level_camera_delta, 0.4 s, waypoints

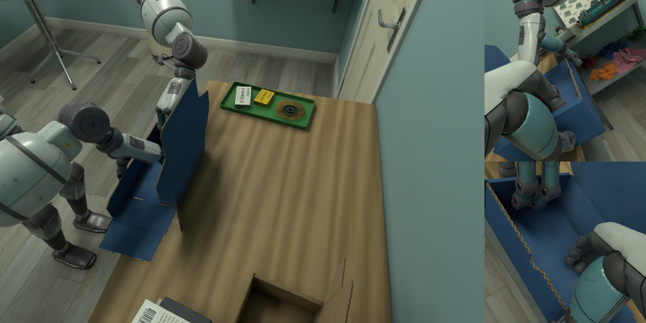R -274 695 501, -17 98 -8, 96 19 22, 99, tips 21 -2 153, 29 119 154, 6 117 154. L -219 682 664, -7 96 -26, 24 27 93, 9, tips 22 -44 151, 29 -73 153, 6 -75 152. Base. Camera 1529, 0 78 63, 100 0 0

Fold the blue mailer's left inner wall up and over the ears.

R496510498498500505497t500502500i501495501m500500500 L500496500494500502491t502478493i500516495m500508499 B500500500
